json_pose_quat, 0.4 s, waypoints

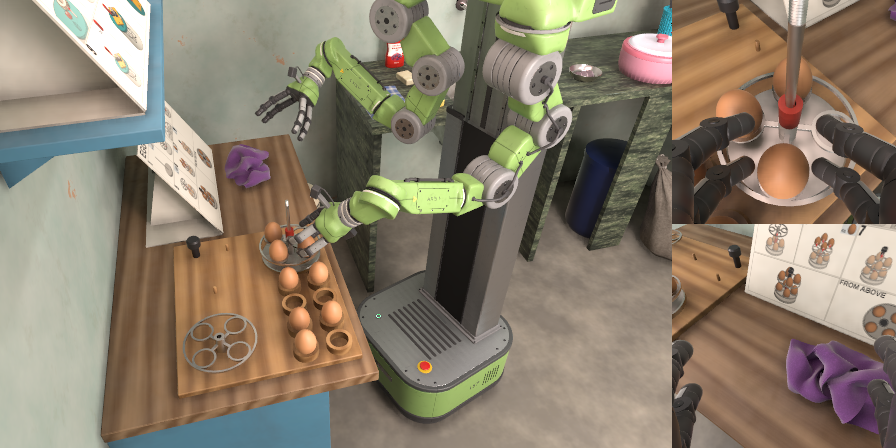R 359 -347 162, 81 21 -55, 25 -97 0, 126, tips 18 -74 147, 18 74 147, -18 74 147, -18 -74 147. L 505 31 90, 40 -63 -67, -84 -54 0, 44, tips 18 30 147, 18 -29 147, -18 -30 147, -18 30 147. Base. Camera 930 852 884, -41 -65 -63, -84 54 -1
{"right": {"position": [0.359, -0.347, 0.162], "rotation": [0.058, -0.872, -0.109, -0.473], "gripper": 0.126, "thumb": [0.018, -0.074, 0.147], "index": [0.018, 0.074, 0.147], "middle": [-0.018, 0.074, 0.147], "ring": [-0.018, -0.074, 0.147]}, "left": {"position": [0.505, 0.031, 0.090], "rotation": [0.194, 0.801, -0.439, 0.358], "gripper": 0.044, "thumb": [0.018, 0.030, 0.147], "index": [0.018, -0.029, 0.147], "middle": [-0.018, -0.030, 0.147], "ring": [-0.018, 0.030, 0.147]}, "base": [0.000, 0.000, 0.000]}

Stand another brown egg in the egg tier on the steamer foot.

{"left": {"position": [0.506, 0.030, 0.095], "gripper": 0.047, "thumb": [0.018, 0.031, 0.147], "index": [0.018, -0.031, 0.147], "middle": [-0.018, -0.031, 0.147], "ring": [-0.018, 0.032, 0.147]}}
